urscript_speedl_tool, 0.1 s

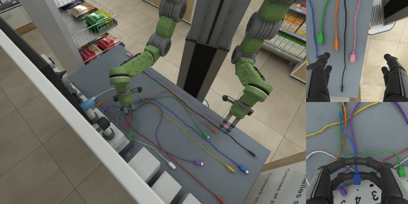R -130 762 427, 1 100 0, 42 -1 -91, 0, tips 19 -8 131, 18 4 131, -18 13 130, -18 -15 130. L 396 753 359, 0 100 0, 62 0 79, 126, tips 18 74 147, 18 -74 147, -18 -74 147, -18 74 147. Base. Camera 821, 0 85 52, 100 -1 0

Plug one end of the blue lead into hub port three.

speedl(in_tool([-0.055, 0.055, 0.074, -0.02, -0.01, -0.68]), a=5) # right
rq_move(254) # right
set_thumb([0.000, 0.000, 0.000]) # right
set_index([0.000, 0.000, 0.000]) # right
set_middle([0.000, 0.000, 0.000]) # right
set_ring([0.000, 0.000, 0.000]) # right
speedl(in_tool([0.000, 0.000, 0.000, 0.00, 0.00, 0.00]), a=5) # left
rq_move(0) # left
set_thumb([0.000, 0.000, 0.000]) # left
set_index([0.000, 0.000, 0.000]) # left
set_middle([0.000, 0.000, 0.000]) # left
set_ring([0.000, 0.000, 0.000]) # left
set_base([0.000, 0.000, 0.00])
